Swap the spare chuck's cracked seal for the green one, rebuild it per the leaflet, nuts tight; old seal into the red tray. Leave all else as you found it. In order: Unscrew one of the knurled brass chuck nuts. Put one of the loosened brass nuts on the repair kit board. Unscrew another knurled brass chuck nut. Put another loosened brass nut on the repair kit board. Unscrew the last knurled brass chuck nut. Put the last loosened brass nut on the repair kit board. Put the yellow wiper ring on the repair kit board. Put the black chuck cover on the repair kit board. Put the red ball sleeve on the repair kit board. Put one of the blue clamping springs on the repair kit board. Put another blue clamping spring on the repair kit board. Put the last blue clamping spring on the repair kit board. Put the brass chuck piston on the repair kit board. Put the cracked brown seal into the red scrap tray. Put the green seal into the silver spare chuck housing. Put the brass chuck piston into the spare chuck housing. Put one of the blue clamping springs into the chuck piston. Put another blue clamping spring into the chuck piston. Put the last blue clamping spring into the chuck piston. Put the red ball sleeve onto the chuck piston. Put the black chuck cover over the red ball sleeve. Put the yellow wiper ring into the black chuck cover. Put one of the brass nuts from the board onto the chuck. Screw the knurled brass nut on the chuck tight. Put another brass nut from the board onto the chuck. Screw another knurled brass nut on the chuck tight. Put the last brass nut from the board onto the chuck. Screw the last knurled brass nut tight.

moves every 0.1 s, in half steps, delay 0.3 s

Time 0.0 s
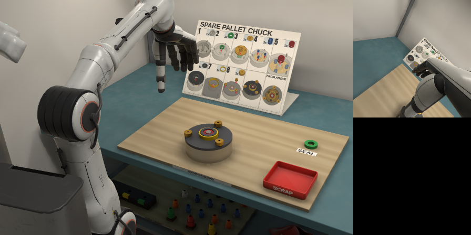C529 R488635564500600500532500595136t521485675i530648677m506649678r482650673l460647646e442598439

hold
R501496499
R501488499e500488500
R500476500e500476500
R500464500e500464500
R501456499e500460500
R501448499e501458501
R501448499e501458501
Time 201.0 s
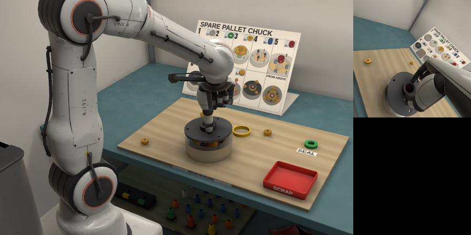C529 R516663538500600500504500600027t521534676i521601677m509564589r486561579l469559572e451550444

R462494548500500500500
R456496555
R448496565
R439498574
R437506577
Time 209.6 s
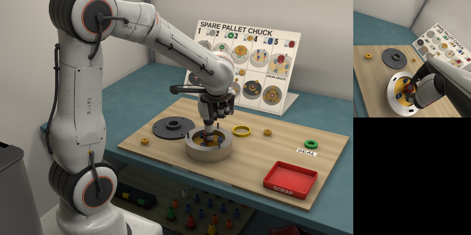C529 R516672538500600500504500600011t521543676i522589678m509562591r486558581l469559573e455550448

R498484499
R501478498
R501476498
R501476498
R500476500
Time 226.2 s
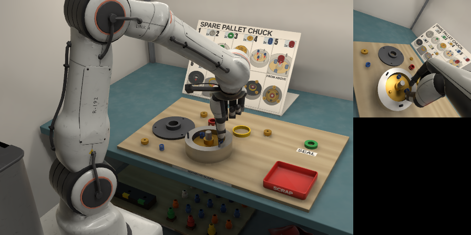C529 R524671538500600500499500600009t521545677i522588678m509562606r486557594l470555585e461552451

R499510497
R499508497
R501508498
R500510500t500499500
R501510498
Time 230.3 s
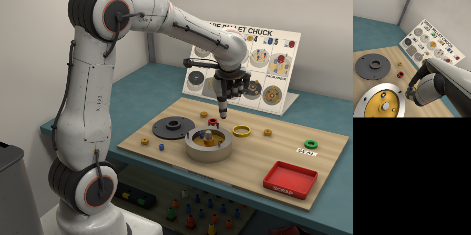C529 R529662555499600499519501598002t522549676i523582678m509563590r486560581l469558573e462553456

R523540579502526496500
R516564557502520496500
R507576529
R501570507504504497500
R498550499
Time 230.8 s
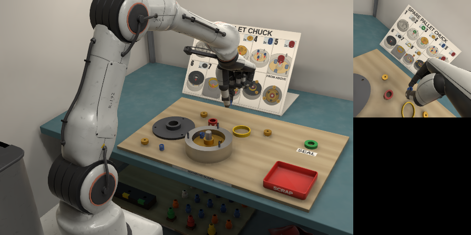C529 R536666579499600498545502589002t522549676i523582678m509563590r486560581l469558573e469560472

R499532497
R499518497
R499508497t500504499i500497499
Rt500499500i500499500
Ri500501500
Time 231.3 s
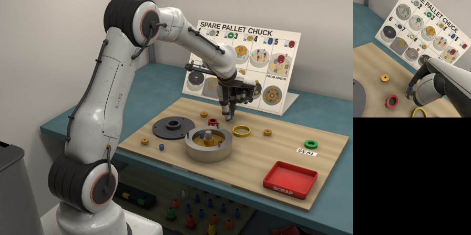C529 R537682583499600499549501587002t522549676i523582678m509563590r486560581l469558573e473566479

Rt500498500i500502500
Rt500498500i500503500
Rt500497500i499503500
Rt500492500i499509500m500500503r500498503l500499502
Rt500490500i499511500m500496506r501496505l501498507
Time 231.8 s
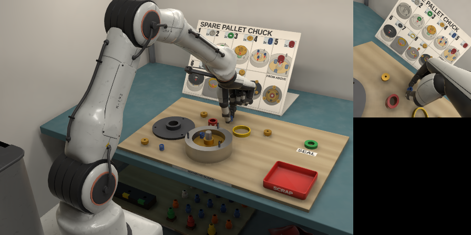C529 R537683583500600500549500587004t521548677i523583678m509563590r486560581l469558573e474566479

Rm500499510r500498508
Rm499501507r500500506l500499504
Rm500500505r500500504l500500502
Ri499501500m500500503r500500503l500500502
Rm500500503r500500503l501500502
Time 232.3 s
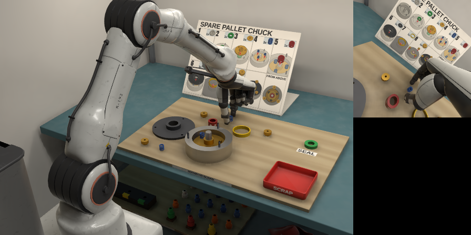C529 R537683583500600500549500587019t521537677i522595678m509560597r486556586l470556579e474566479

Rm499500503r500500503l501500502
Rm499501503l500500502
Rl500500502
Ri500499500l500499502
Rr500501501
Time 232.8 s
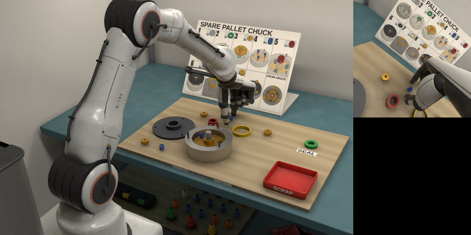C529 R537683583500600500549500587022t521536677i521597678m509561604r486557593l470556583e474566479

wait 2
R501488498
R499476497t500503500i500497500
R499454497t500505500i500495500
R497436496i500495500l501500500
R490424485500506500500t500504500i500494500
R479422468500512500500t500504500i501494500
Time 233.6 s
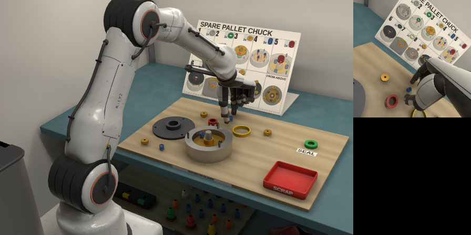C529 R537681583500600500549500587021t521537677i521597678m509562605r486557594l469555585e473565479

R465440447500520500500t500504500
R455466432498526499500t500502499i501496499m499500500r499500499l500500499
R449486424497530501500t500507499i501492498m499500497r499500497l500501497
R448496421497530501500t500501500i500498500m499500500r499500500l500501500
R452500426497528501500t501505499i501495499m500500499r500500499l501500499
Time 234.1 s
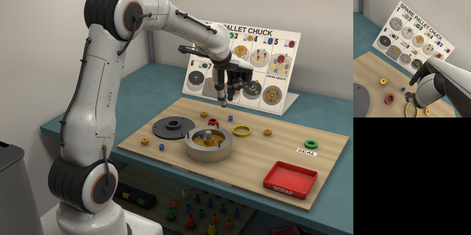C529 R533663576500600501557499582010t521544677i523589678m508562605r486557594l470555585e464557468

R456502435497526501500t500497501i500504501m500500502r500500502l501499502
R463502443496522500500
R466504449496520500500r500500501l500500501
R471504454497518501500
R471510457497516501500
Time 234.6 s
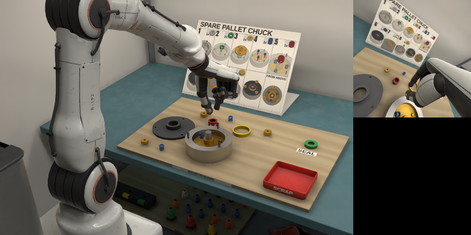C529 R520662557500600502577499564003t522548676i524583677m508562604r486557593l470556584e451550451

R479526468496512503500
R485540478496508503500
R492540489
R497528496i500501500
R499516497500500500500
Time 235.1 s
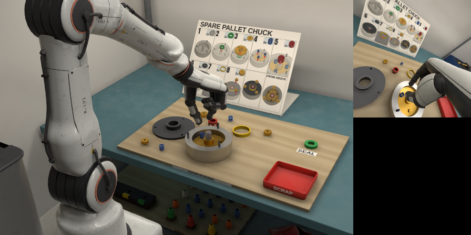C529 R513664546501600501586499551008t521545677i524587678m508562605r486557594l470555585e446549443

hold
hold
hold
hold
R499502497
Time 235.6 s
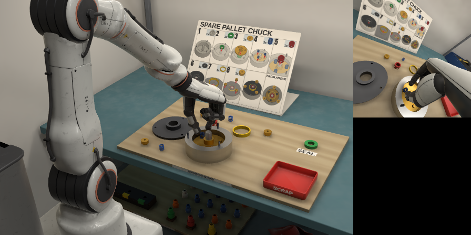C529 R512671544500600500587500550008t521545677i524587678m508562605r486557594l470555585e447549446

R499506497
R499510497
R499510497
R499510497
R498510499
R498510499
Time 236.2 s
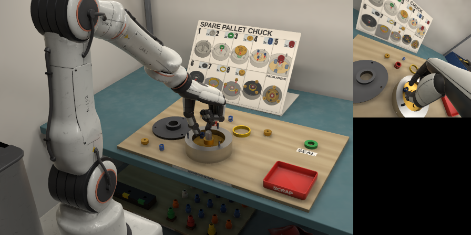C529 R511673544500600500587500550008t521545677i524587678m508562605r486557594l470555585e448550447

R501510498
R501508498
R501508498
hold
hold
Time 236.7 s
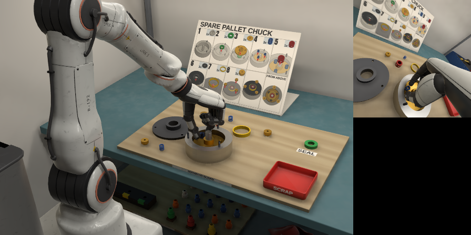C529 R511676544500600500587500550008t521545677i524587678m508562605r486557594l470555585e449550448

hold
Rt500506500i499497500
hold
Rt500506500i499496500
Rt500501500i499498500m501500500
Rt500504499i500497499m501500499r500500499l501500499
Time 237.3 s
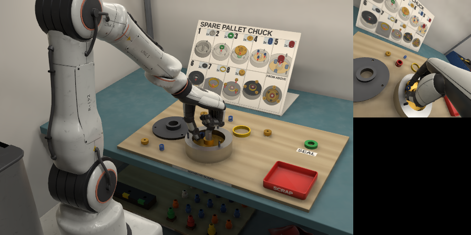C529 R511676544500600500587500550005t521548677i523586678m508562605r486557594l470555585e449550449

Rt500505498i500496498m501500495r500500496l501500496
Rt500504499i500498499
Ri500497499m500500495r500500496l501500496
Rm500500496r500501496l500501497
hold
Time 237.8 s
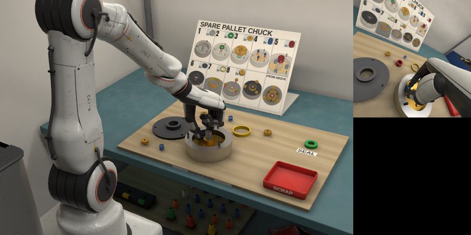C529 R511676544500600500587500550000t521552676i523583677m509562602r486557591l470556582e449550449

hold
R500492500
R498484499
R499478497
R501476498t500504499m500500499r500501498l501501499
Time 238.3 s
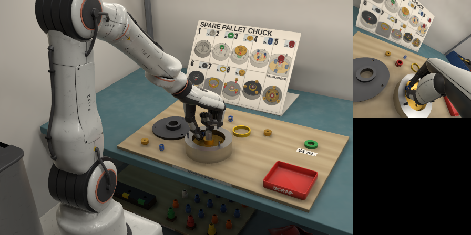C529 R511676544500600500587500550000t521551677i522583677m509562598r486558587l469557579e449550449

R501476498m500500498
R501476498
R501476498l500500499
R500476500m500500499
R498476499t501505499i501496500r500501499
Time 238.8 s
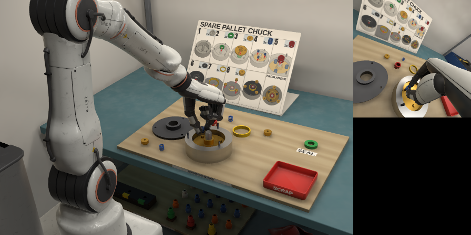C529 R511671544500600500587500550000t521552677i522583677m509563597r486558586l470558578e447549446

R502476496m500500499
R510476485500496500500i501496499m500500499r500501499l501500499
R520480472499490502500t500505498i500494498m500500499
R527486463500486500500t499497501i499501501m499500507r500499506l500499505
R535492458500484500500t499496501i499502501
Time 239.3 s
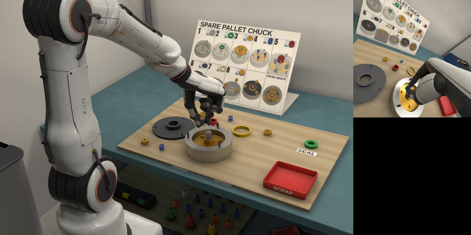C529 R512664544500600500586500550000t521553676i523583678m509563595r486559585l469557577e446549442

R529496464500486500500t500496501r499500505
R516496479m500500503r499500503l500500502
Rm500500503r500500503l501500502
R500498500500500500500l501500502
Rm500500502r500499502
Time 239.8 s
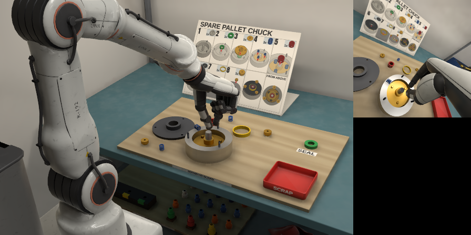C529 R519662535500600500579500561000t521553676i523581678m508562602r486559590l469556582e443549437

Rl501499501
R502498496t500495500i499505500
R506498489t500490500i499510500
R512498482t500485500i499515500
R521498470
R526496466
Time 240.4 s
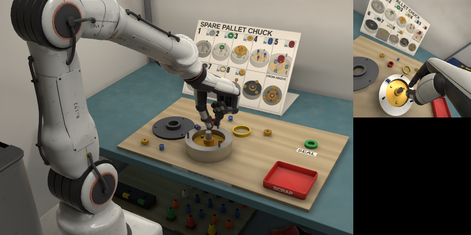C529 R519661534500600500579500561000t521551676i523581678m509562605r486557594l470556584e442549436

R522496469
R513498480
R505500491
R502500496
hold
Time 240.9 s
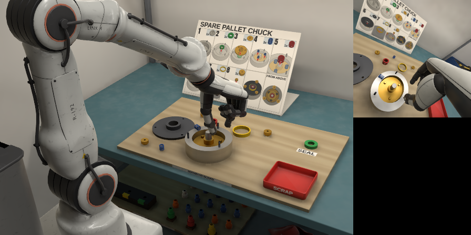C529 R525661528500600500579500561021t521537676i522596678m509562606r486557594l470555584e441549435

hold
Rt500499500i499502500
Rt500492502i499511502
Rt500475503i499529503
Rt500460501i499540500
Rt501459497i501538496
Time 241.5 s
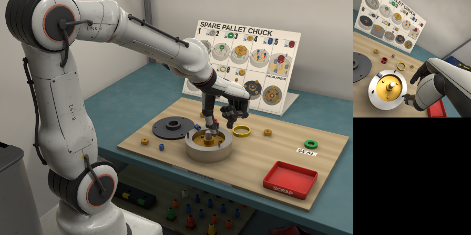C529 R525661527500600500579500561022t521536676i522597678m509562606r486557594l470555584e441549435

Rt500472496i501523496
Rt500487497
hold
Ri500501500
R497498501t500505501i500496501
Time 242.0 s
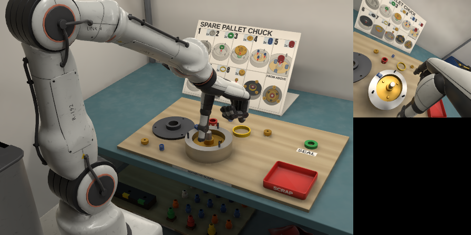C529 R525661527500600500579500561098t521486676i522648677m509562605r486557594l470555584e441549435

R494500506496500498500t500511501i500490501
R487500516490502492500t500512501i500488501
R480502528483504489500t500513500i500488500
R474500538478506486500t500512500i500488500
R468500549472506480500t500512500i500488500
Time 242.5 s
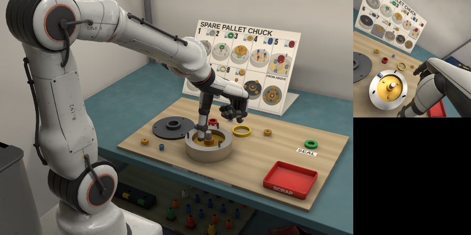C529 R524661527501600498580500561086t521493677i522639678m509562605r486557594l470555584e441549435

R462502557467508477500t500512500i500488500
R462504557469508478500t500511500i500488500
R467504551471506482500t500510500i500488493
R473504540475504486500t500509495i500488486
R473508536477504487500t500509489i502488480
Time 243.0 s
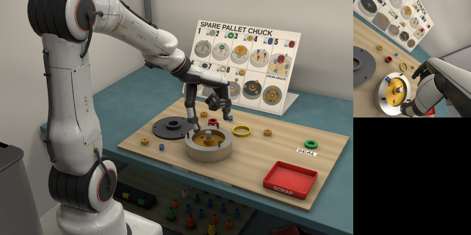C529 R517661538517595474584500555057t521512677i522619678m509562605r486557594l470555584e447549445

R474514534477504487500t501509484i502490486
R478518531479504488500t500504490i502490493
R484520521485502494500t501505490i500497499
R494520506t501509493i500495500
R499512497t500504499i500499500
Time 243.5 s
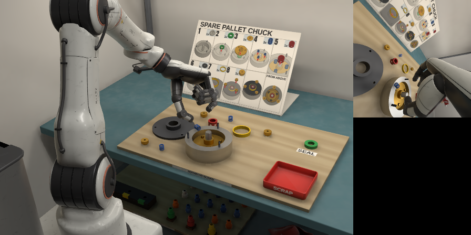C529 R510663548528584453586499551031t522528663i524599657m509562605r486557594l470555584e449554467

R500504496t500501502i501495499m500500498r500500498l500500499
Rt500499498i500499499m500500501r500499500l500500501
Rt501502496i500499500m500500501l500500501
Rr500500501
Rt501505499
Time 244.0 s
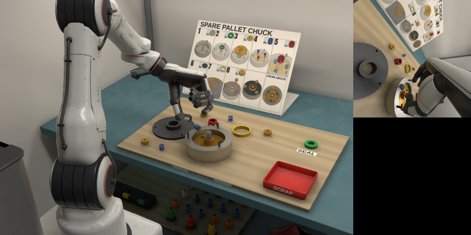C529 R509666550529581449586500550023t523533659i524593656m509562604r486557593l470555584e449558475

R499502497500498500500i500497499m500500499r500501499l501500499
R497506496500494500500t500501500i500499500m500500501r500500499l501500500
R497510496t500501500i500499500m500500501
R499514497t501504499i501496499m500500498r500500498l500500498
R500518500t501502500i500501500m500501500r500500501l500501500
R501520498t500501500i500501500r500500501l500500501
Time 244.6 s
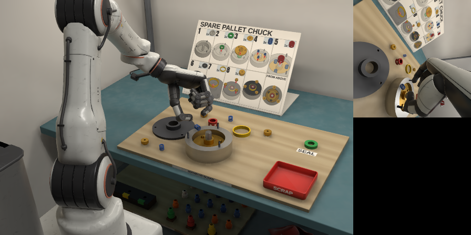C529 R508667550531581450585500552017t524538654i524592657m509562605r486557593l470555585e449557474

R499520497m500500502l500500501
R499516497
R501512498
hold
hold
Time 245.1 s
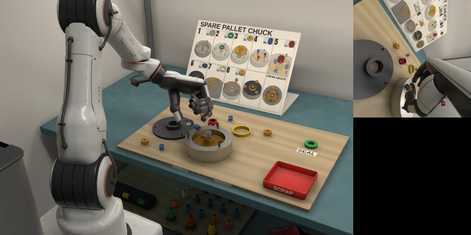C529 R508673550531581450585500552015t524541654i525593656m509562606r486557594l469556585e449558477

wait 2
R499498497
R499500497
R499504497
R501506498
R501506498
